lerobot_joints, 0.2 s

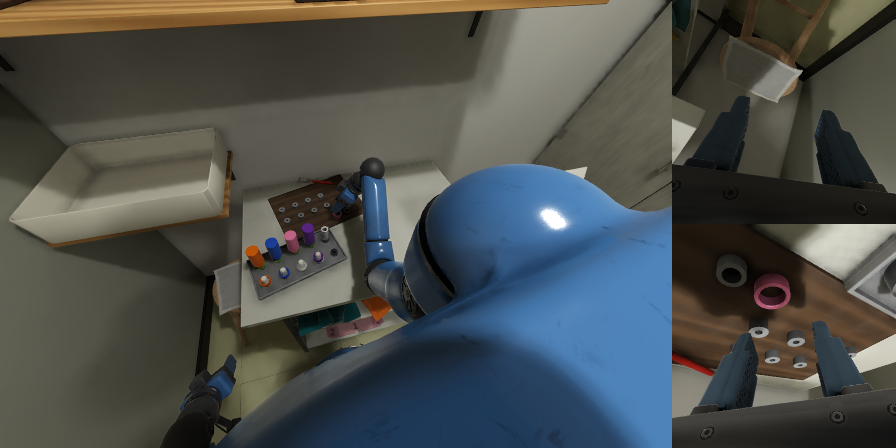R joints 35 21 102 30 -108 -55, 544 -411 878, 42 28 -86, -54 84 1, 49. L joints -12 -38 140 0 -67 14, 327 163 796, 56 -12 -82, 1 99 -14, 58. Torso joints 594. Base. Head -38 52. Camera 89 -47 1512, 48 -38 -79, -62 -78 0
{"right_j1.pos": 34.8, "right_j2.pos": 20.8, "right_j3.pos": 101.8, "right_j4.pos": 29.5, "right_j5.pos": -108.0, "right_j6.pos": -54.8, "right_grip.pos": 52, "left_j1.pos": -11.8, "left_j2.pos": -38.1, "left_j3.pos": 140.1, "left_j4.pos": 0.3, "left_j5.pos": -67.0, "left_j6.pos": 13.7, "left_grip.pos": 62, "t1.pos": 593.7, "forward.pos": 0.0, "left.pos": 0.0, "turn_left.pos": 0.0, "pan.pos": -38.3, "tilt.pos": 52.3}

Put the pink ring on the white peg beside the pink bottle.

{"right_j1.pos": 34.7, "right_j2.pos": 20.6, "right_j3.pos": 99.7, "right_j4.pos": 28.8, "right_j5.pos": -105.8, "right_j6.pos": -56.2, "right_grip.pos": 52, "left_j1.pos": -11.8, "left_j2.pos": -38.1, "left_j3.pos": 140.1, "left_j4.pos": 0.3, "left_j5.pos": -67.0, "left_j6.pos": 13.7, "left_grip.pos": 62, "t1.pos": 593.8, "forward.pos": 0.0, "left.pos": 0.0, "turn_left.pos": 0.0, "pan.pos": -38.3, "tilt.pos": 52.3}
